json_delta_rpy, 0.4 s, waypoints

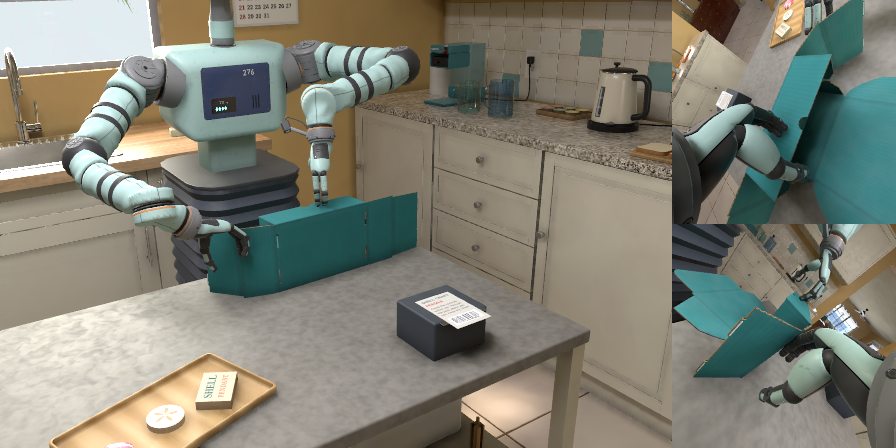R 506 -226 104, -3 26 -96, -5 96 26, 52, tips 13 7 105, 18 71 105, 4 72 105. L 429 33 175, -22 9 -97, -89 40 24, 56, tips 12 -6 105, 18 -75 106, 3 -74 106. Base. Camera 1636 -644 605, -81 48 -34, 52 85 -3

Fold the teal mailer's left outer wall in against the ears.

{"right": {"position": {"x": 6.2, "y": 10.0, "z": -5.3}, "rotation": {"roll": -0.7, "pitch": 0.0, "yaw": 0.6}, "grip": 0.66, "thumb": {"thumb_x": 0.0, "thumb_y": -0.2, "thumb_z": 0.0}, "index": {"index_x": 0.0, "index_y": 0.6, "index_z": 0.0}, "middle": {"middle_x": 0.0, "middle_y": -0.2, "middle_z": 0.0}}, "left": {"position": {"x": 4.0, "y": 1.4, "z": -9.5}, "rotation": {"roll": 0.4, "pitch": 1.0, "yaw": 0.3}, "grip": 0.77, "thumb": {"thumb_x": -0.2, "thumb_y": -0.7, "thumb_z": 0.0}, "index": {"index_x": -1.0, "index_y": -6.6, "index_z": -1.1}, "middle": {"middle_x": 0.6, "middle_y": -6.5, "middle_z": 1.0}}, "base": {"forward": -0.1, "left": -0.3, "turn_left": 0.0}}
